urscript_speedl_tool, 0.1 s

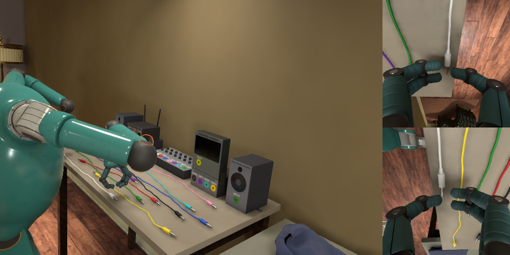R -256 508 1064, 9 99 -9, 73 -1 68, 13, tips 0 -16 130, 12 15 130, -12 15 130. L -647 508 1502, -10 99 9, -75 -2 -66, 13, tips 0 16 129, 12 -15 131, -12 -15 131. Base. Camera 554, 2 22 98, 100 -9 0

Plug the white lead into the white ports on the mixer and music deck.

speedl(in_tool([0.000, 0.000, 0.000, 0.00, 0.00, 0.00]), a=5) # right
rq_move(228) # right
set_thumb([0.000, 0.000, 0.000]) # right
set_index([0.000, 0.000, 0.000]) # right
set_middle([0.000, 0.000, 0.000]) # right
speedl(in_tool([0.000, 0.000, 0.000, 0.00, 0.00, 0.00]), a=5) # left
rq_move(228) # left
set_thumb([0.000, 0.000, 0.000]) # left
set_index([0.000, 0.000, 0.000]) # left
set_middle([0.000, 0.000, 0.000]) # left
set_base([0.000, 0.000, 0.00])
